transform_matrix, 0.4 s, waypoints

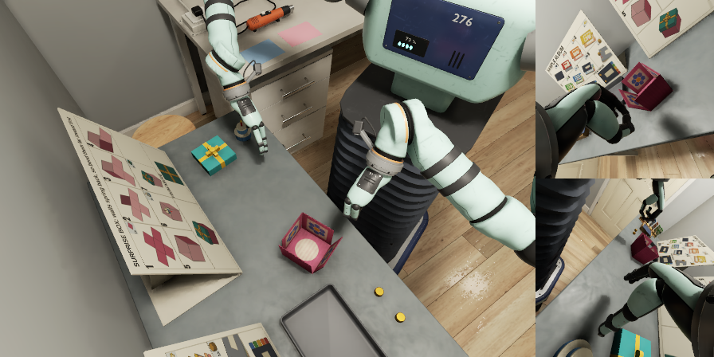R 309 -283 72, 2 3 -100, 42 91 3, 81, tips 13 -11 103, 17 85 105, 4 90 105. L 366 30 112, 0 0 -100, -100 -4 0, 0, tips 14 -34 91, 16 -43 92, 6 -37 58. Base. Camera 710 125 731, -40 -38 -83, -62 78 -6
right matrix: -0.906 0.423 0.016 0.309 0.423 0.906 0.027 -0.283 -0.003 0.031 -1.000 0.072; gripper: 0.081; thumb: 0.013 -0.011 0.103; index: 0.017 0.085 0.105; middle: 0.004 0.090 0.105
left matrix: 0.042 -0.999 0.003 0.366 -0.999 -0.042 0.003 0.030 -0.003 -0.003 -1.000 0.112; gripper: 0.000; thumb: 0.014 -0.034 0.091; index: 0.016 -0.043 0.092; middle: 0.006 -0.037 0.058
base: 0.000 0.000 0.000

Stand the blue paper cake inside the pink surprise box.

right matrix: -0.954 0.301 0.009 0.289 0.301 0.953 0.027 -0.341 0.000 0.028 -1.000 0.085; gripper: 0.060; thumb: 0.013 0.003 0.105; index: 0.018 0.073 0.105; middle: 0.004 0.073 0.105
left matrix: 0.042 -0.999 0.003 0.366 -0.999 -0.042 0.003 0.030 -0.002 -0.003 -1.000 0.112; thumb: 0.015 -0.037 0.089; index: 0.017 -0.039 0.090
